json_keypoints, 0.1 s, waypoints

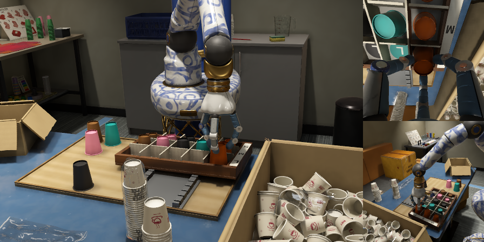R 554 161 100, 10 -1 -100, 63 78 6, 40, tips 0 -28 146, 24 14 146, -24 14 146. Base. Camera 1575 227 546, -93 -15 -34, -14 99 -4
{"arm": {"points": [542.7, 161.9, 219.9, 535.3, 137.9, 98.8, 573.1, 184.5, 102.2], "thumb": [0.0, -27.7, 145.9], "index": [24.4, 14.2, 146.3], "middle": [-24.3, 14.0, 146.3]}, "base": [0.0, 0.0, 0.000]}

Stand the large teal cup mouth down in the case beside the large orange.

{"arm": {"points": [542.7, 161.9, 229.9, 530.5, 132.0, 108.4, 577.9, 190.5, 112.6], "thumb": [0.0, -36.0, 145.9], "index": [31.6, 18.4, 146.3], "middle": [-31.5, 18.1, 146.3]}, "base": [0.2, 0.0, 0.000]}
